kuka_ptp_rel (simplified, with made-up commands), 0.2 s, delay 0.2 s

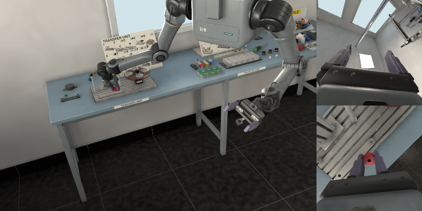R joints -6 25 43 67 2 -94 -73, 167 -706 894, -42 -10 -90, -39 92 8, 30. L joints -37 9 6 126 0 17 36, 423 290 1199, 96 -6 28, 18 90 -40, 94. Torso joints 618. Base. Camera 1270 688 1871, -61 -57 -55, -64 77 -9

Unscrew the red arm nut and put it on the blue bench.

R: PTP_REL {A1 1.03, A2 -1.39, A3 1.99, A4 0.48, A5 2.81, A6 0.49, A7 3.35}
R: GRIP(0.3)
